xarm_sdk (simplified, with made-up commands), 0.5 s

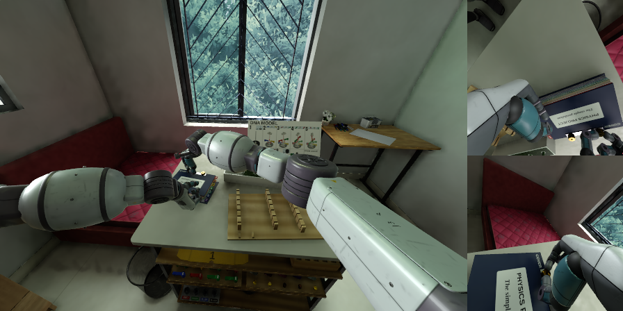R 915 232 52, 0 0 -100, 81 58 0, 2, tips 24 42 132, 27 75 134, 9 54 89. L 764 167 76, 94 -25 -25, 30 19 94, 0, tips 22 -43 153, 24 -73 155, 9 -54 93. Base. Head 0 32. Camera 241 -1 573, 85 0 -53, 0 -100 0
right.set_servo_cartesian([914.5, 232.4, 52.0, -180.0, 0.1, 125.7])
right.set_gripper_position(18)
right.move_thumb(23.9, 41.9, 132.0)
right.move_index(27.4, 75.4, 134.0)
right.move_middle(8.9, 54.2, 88.9)
left.set_servo_cartesian([764.1, 166.6, 76.4, 105.0, 14.4, 79.0])
left.set_gripper_position(0)
left.move_thumb(21.7, -43.1, 153.4)
left.move_index(24.0, -72.6, 154.9)
left.move_middle(8.5, -54.3, 92.9)
base.move(0.0, 0.0, 0.0)
head.move(-0.1, 32.0)

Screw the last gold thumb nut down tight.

right.set_servo_cartesian([912.7, 232.2, 51.6, -179.9, 0.0, 76.8])
right.set_gripper_position(0)
right.move_thumb(26.4, 56.5, 125.4)
right.move_index(29.0, 62.4, 127.4)
right.move_middle(8.9, 54.3, 81.2)
left.set_servo_cartesian([763.6, 168.0, 68.6, 105.0, 14.4, 79.1])
left.set_gripper_position(56)
left.move_thumb(21.6, -43.2, 153.3)
left.move_index(22.2, -89.9, 157.2)
left.move_middle(8.2, -54.4, 93.3)
head.move(-0.1, 32.2)
